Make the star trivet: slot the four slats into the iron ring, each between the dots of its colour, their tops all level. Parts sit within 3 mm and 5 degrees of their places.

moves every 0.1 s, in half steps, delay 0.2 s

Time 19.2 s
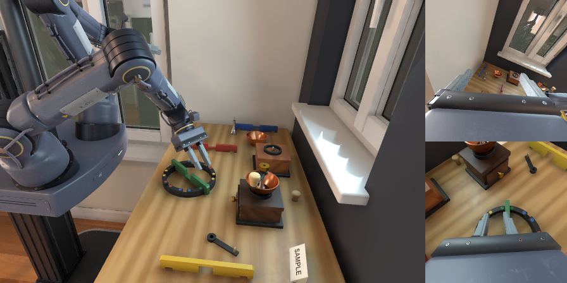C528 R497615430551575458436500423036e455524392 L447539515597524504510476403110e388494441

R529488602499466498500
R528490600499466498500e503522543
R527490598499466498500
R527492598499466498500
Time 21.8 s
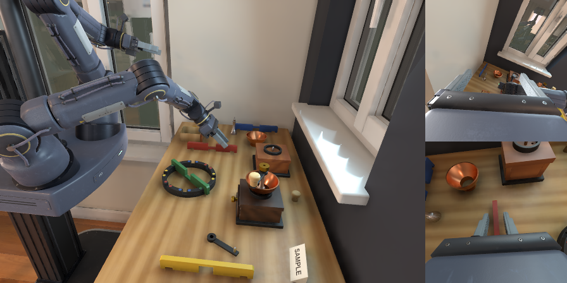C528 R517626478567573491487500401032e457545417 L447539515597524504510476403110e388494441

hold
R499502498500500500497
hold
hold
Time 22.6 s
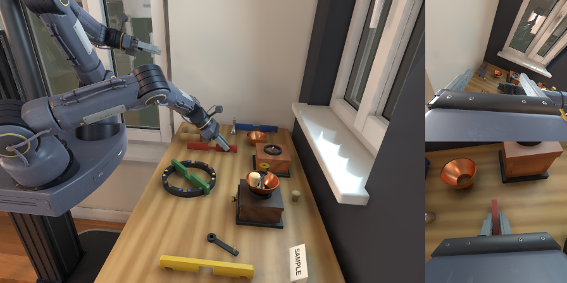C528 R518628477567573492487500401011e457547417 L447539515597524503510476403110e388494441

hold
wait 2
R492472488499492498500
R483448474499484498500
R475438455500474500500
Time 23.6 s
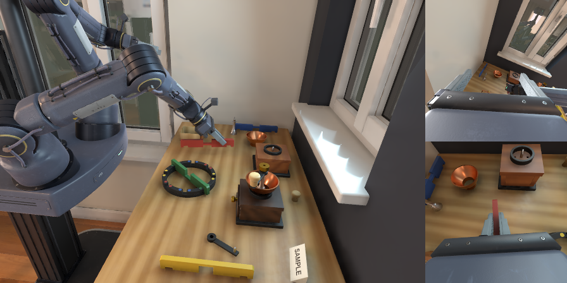C528 R512615466568573508512500401011e457529397 L447539515597524503509476403110e388494441

R461472439498464501500e476460400
R461476437500462500500
R461480437500464500500
R461488437500464500500
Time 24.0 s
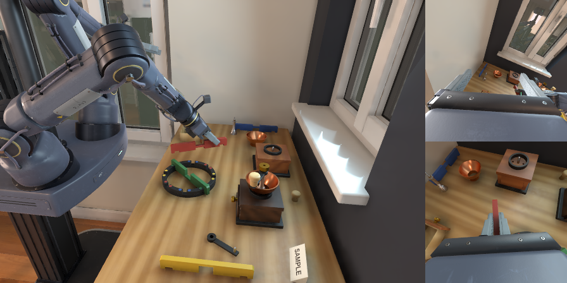C528 R504609453563573526538500408011e451520376 L447539515597524503509476403110e388494441

R461498439500464500500
R468514452501470502500
R476528464499478503500
R488528481
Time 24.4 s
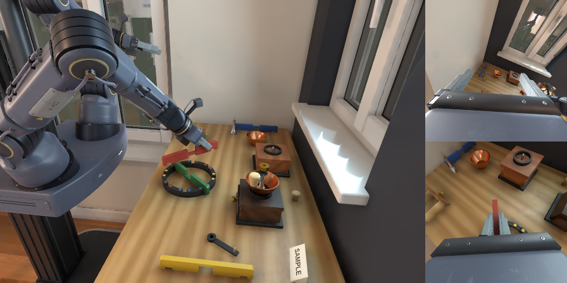C528 R496608440555573541560500420011e444516359 L447539515597524503509476403110e388494441

R494518496500498500500
R498510501
hold
hold
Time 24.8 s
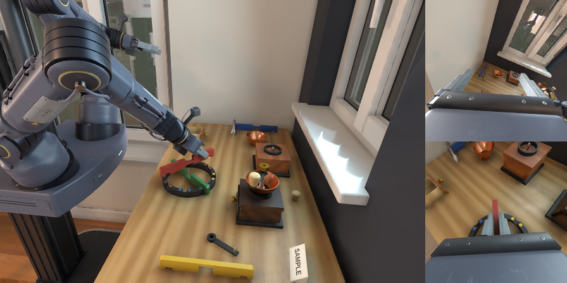C528 R495613437552573543564500423011e445519355 L447539515597524504510476403110e388494441

hold
hold
hold
R499500503
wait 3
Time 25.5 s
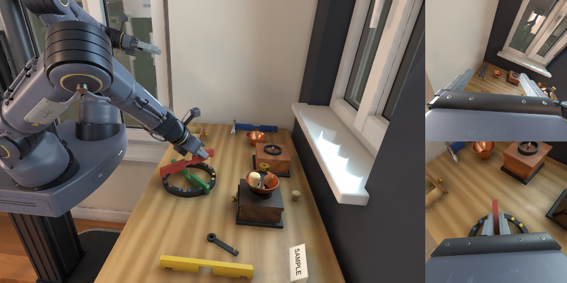C528 R495613438552573543564500423011e445520356 L447539515597524504510476403110e388494441

R498514501
R498530501
R498538501
R498538501
R498534501
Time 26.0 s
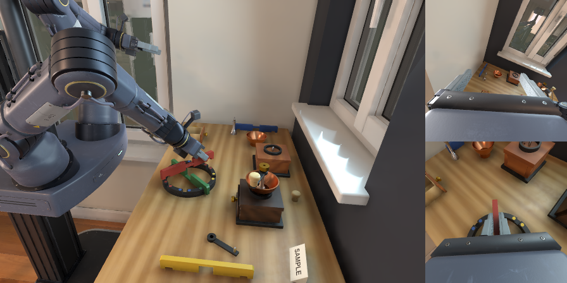C528 R495618438552573543564500423011e449526354 L447539515597524503510476403110e388494441

R497532499
R497526499
R498520501
R498512501
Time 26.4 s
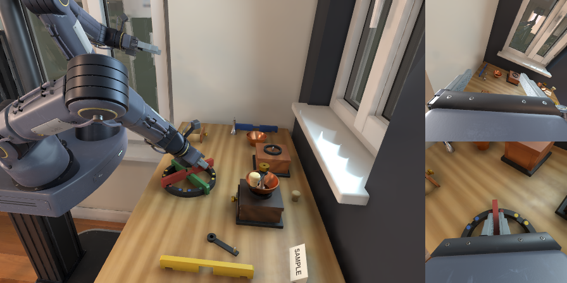C528 R495625438552573543564500423011e452533353 L447539515597524503510476403110e388494441

hold
hold
R498502501500500500510
R498502501500500500509
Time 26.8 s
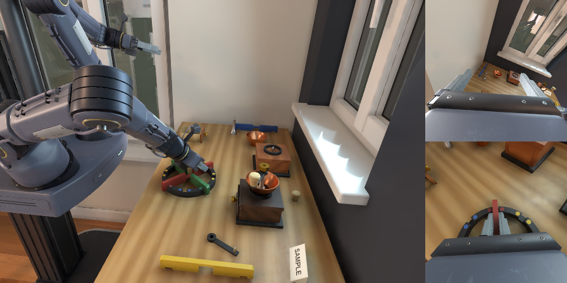C528 R495627438552573544564500423011e453535353 L447539515597524503510476403110e388494441

hold
hold
hold
hold
hold
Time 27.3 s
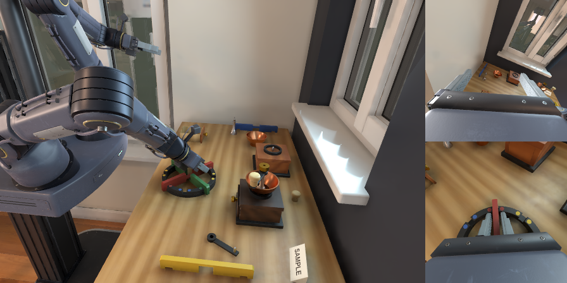C528 R495628438552573543564500423020e453535353 L447539515597524504510476403110e388494441

hold
R498474501 L526502502503510503484
R499448496500500500505 L554508506507520508473
R496434480 L574522508509526510500
R491432459499504498510 L585536504512530511465e506456605
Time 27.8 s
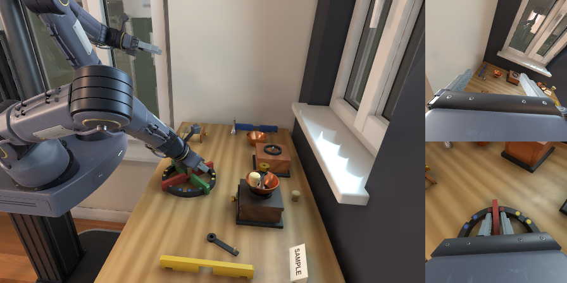C528 R495624438552573544564500423020e450530353 L451540515597526499505478403110e387491447

R486436431499508498500 L592544500514530510500e515460617
R484446411500508500503 L593548502516528510460e519470624
R482454399500508500500 L590550500516526510470e520480628
R483458394502510499503 L593552502515524508478e520490634
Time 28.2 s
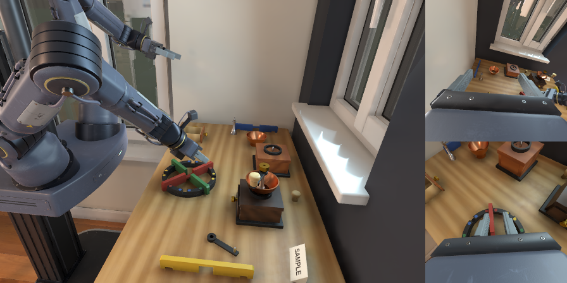C528 R493610427555573541561499421033e436514347 L470547516592535482486486402090e389483471

R483464396502510499500 L592552504515520508500
R481466395499510498504 L592554506515516508493
R482468397499510498500 L590552505515512508500
R480470393500510500500 L590554505515510508494
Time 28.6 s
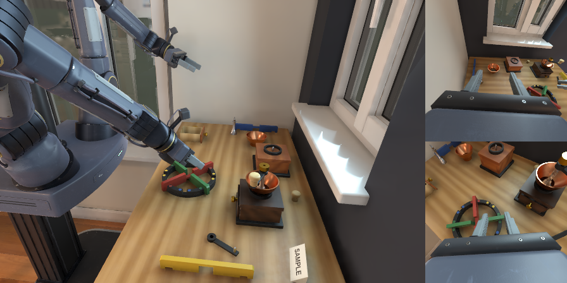C528 R489602404558572538555500417040e416504340 L490559516585543471470495405055e394483501

R482472392502510499500 L590554507517506507500
R482472392501512497500 L592554510517502507495
R481474388499512498500 L594556510515498508500
R480474393500510500500 L589556509515496508500
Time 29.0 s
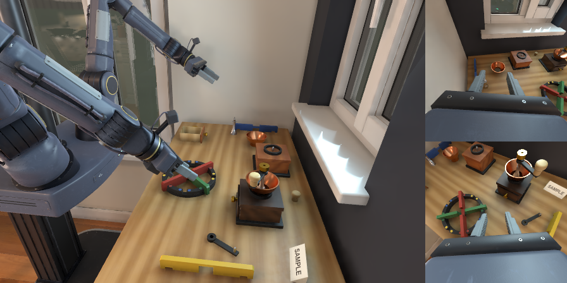C528 R486595381561571534549500413040e398497340 L510571518581551471464504407043e403495529

R480476393500510500500 L589556509515492508500
R481478395499510498500 L589556509515488508500
R484482411501508497500 L590558511516486510500
R488488437502506499500 L586558514516484510500
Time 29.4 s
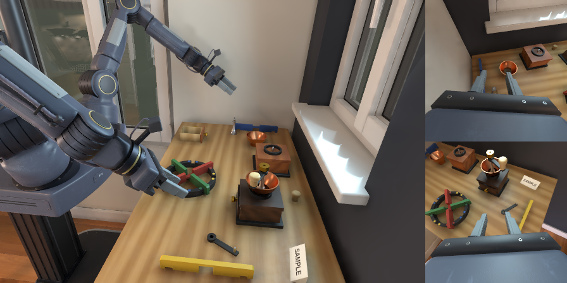C528 R482590358564571529541500409040e388493345 L530583520578559479467511406043e423504534

R493492465500504500500 L586560514516482510500
L585562515514480510500
L585564515514478510500
R498500501 L580562514513480508500
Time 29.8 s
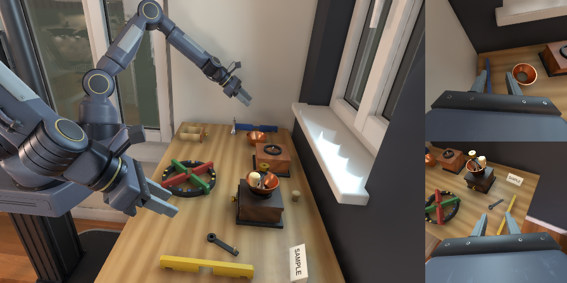C528 R480588346566571527538500407040e387492345 L551598523574567496478519404043e446510519

L561552512510484505500
L541544510508488504500
L521524508
hold
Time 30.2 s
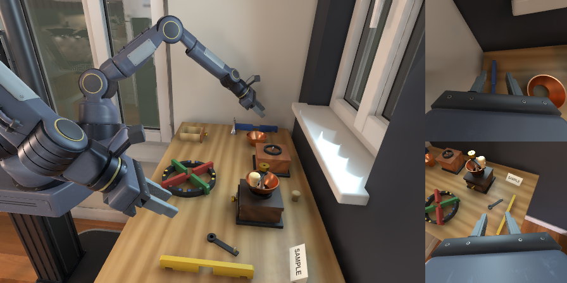C528 R480588346566571527538500407040e387492345 L564609525571570509487525404043e463522501

hold
hold
hold
hold
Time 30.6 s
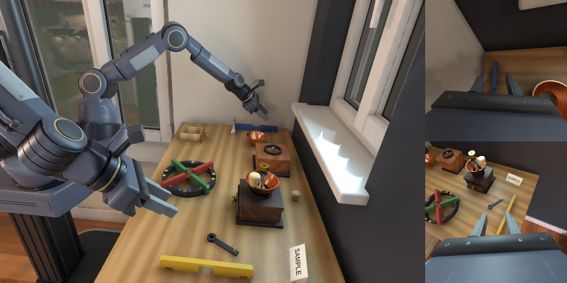C528 R480588346566571527538500407040e387492345 L566611525570570511489526404043e464523500

L497500503
L495498504
hold
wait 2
L508522506500500500497
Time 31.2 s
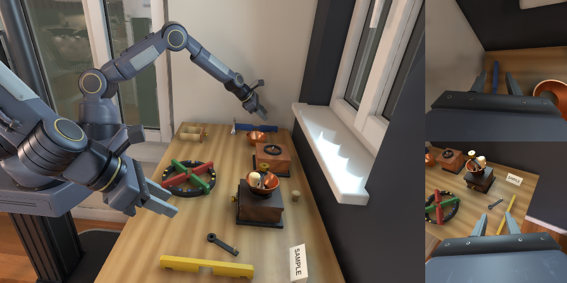C528 R480588346566571527538500407040e387492345 L565611526570570511489526404043e464523500

L518544511500498500494
L523556514
L523550512500500500492
L516540510
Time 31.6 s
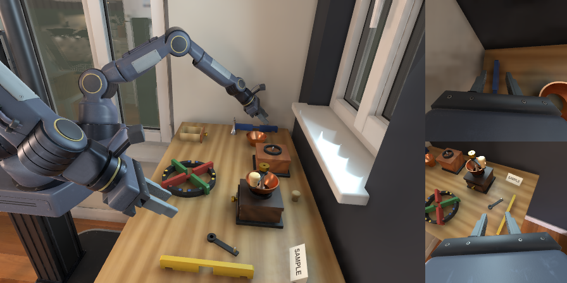C528 R480588346566571527538500407040e387492345 L569619528570571511489526404037e468531501

L511528507
L508520506
L508518504
L503510503
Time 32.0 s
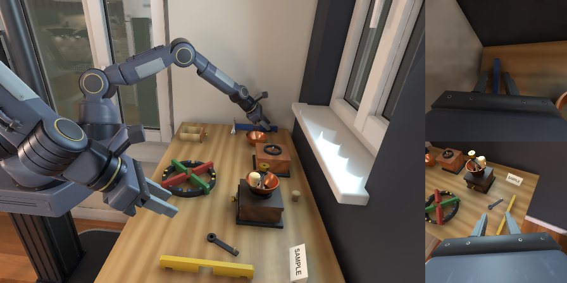C528 R480588346566571527538500407040e387492345 L572627529570571511489526404035e471539502

L498502501500500500497
hold
L498498501500500500465
hold
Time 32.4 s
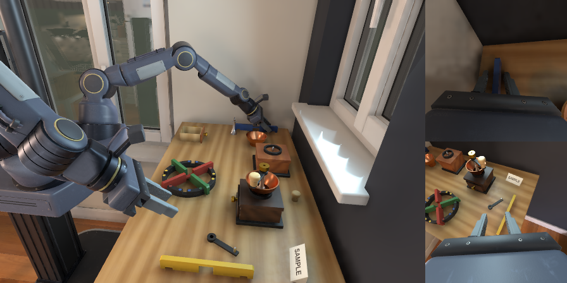C528 R480588346566571527538500407040e387492345 L573628530570571511489526404035e472541502

hold
hold
hold
hold
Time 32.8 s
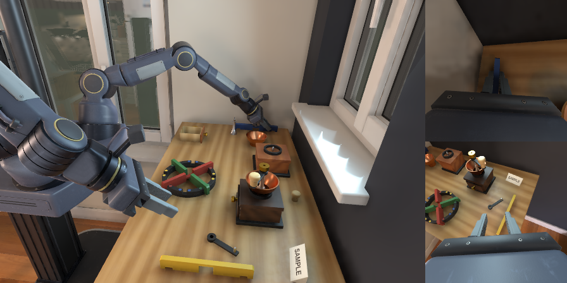C528 R480588346566571527538500407040e387492345 L573628530570571511489526404011e472541502

L498472492
L495444485
L479426475498508501500
L462428472499516503500
L444436470497526505500
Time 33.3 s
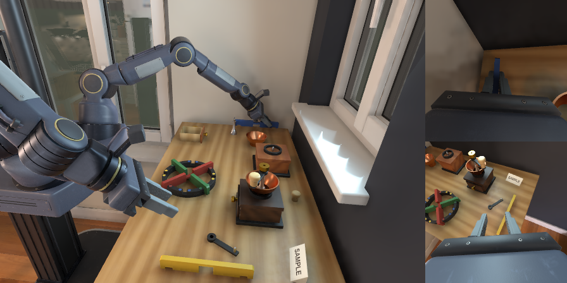C528 R480588346566571527538500407040e387492345 L570617526570571508485525404011e469533500

L432450465496534506500
L424460468494536506500
L421464464496538506500
L421470464496538506500
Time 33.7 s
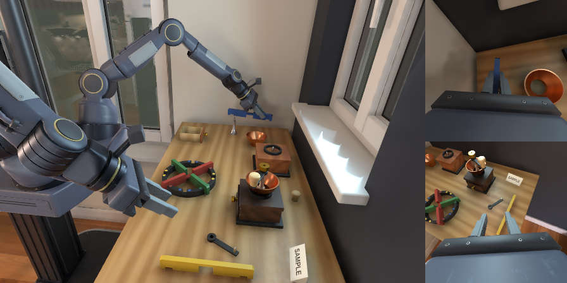C528 R480588347566571527538500407040e387492345 L556606519567574490462522410011e457517510

L419472465496538506500
L417474464496538506500e448470535
L416476462494538506500
L416478460494538506500
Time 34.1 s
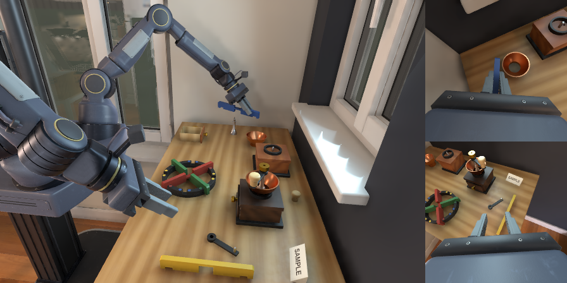C528 R480588346566571527538500407040e387492345 L541601512560575472441518421011e445509519

L414478456496538506500
L416478454496538506500
L415480450496538508500
L415482443496536508500
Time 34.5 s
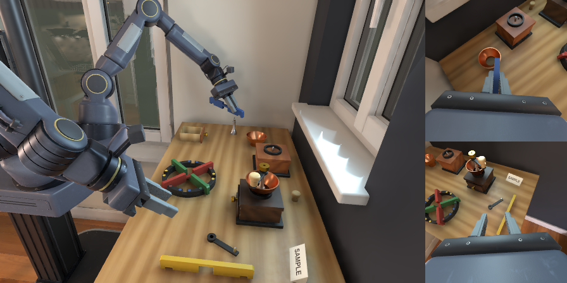C528 R480588346566571527538500407040e387492345 L521596501545576453419512442011e435503521

L414482435496538506500
L415482431496538506500
L419484425494536506500
L424486415496534506500
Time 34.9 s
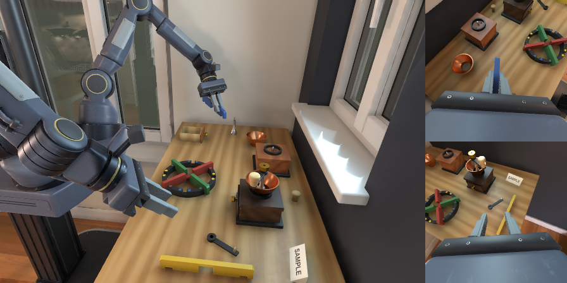C528 R480588346566571527538500407040e387492345 L506593489530576442408508463011e428498520

L435490409496532506500
L443492403497530505500
L452496404497526503500
L457498400497522503500
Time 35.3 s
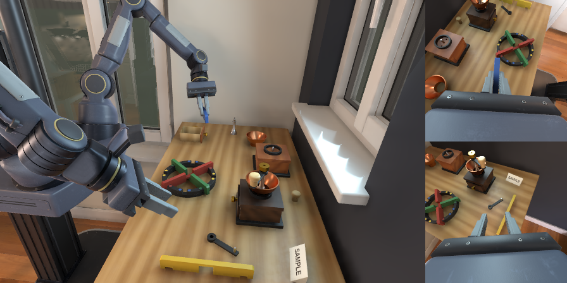C528 R480588346566571527538500407040e387492345 L492591470512575435401503486011e426495517

L462500401497520503500
L471504396497518503500
L477510396499514503500
L483516396498510501500
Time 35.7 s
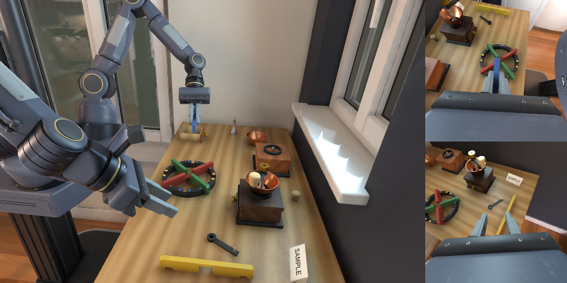C528 R480588346566571527538500407040e387492345 L484591448500574432400501501011e431496512

L486522397498508501500
L490530402498506501500
L491538406500504500500
L494546424
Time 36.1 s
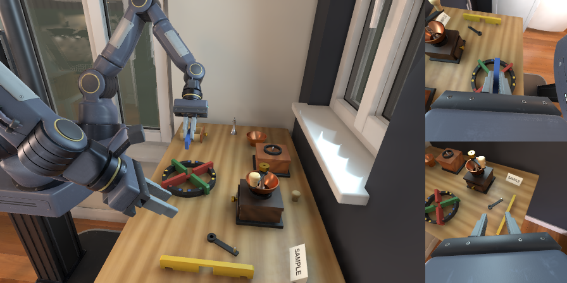C528 R480588346566571527538500407040e387492345 L481597425494573432400500508011e442500503

R498498501 L496550442
L499554463498500501500
L499552477
L499536490
